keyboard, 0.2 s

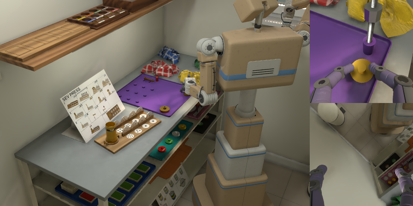R 874 958 2261, 0 100 0, -98 0 -19, 126, tips 0 -74 146, 0 74 147. L 223 1258 2155, 1 71 71, 100 0 -1, 27, tips 0 22 146, 0 -21 147. Base. Camera 1285, 0 53 85, 100 0 0

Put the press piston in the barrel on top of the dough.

L> d1 x10 thumb 0 -5 0 index 0 6 0
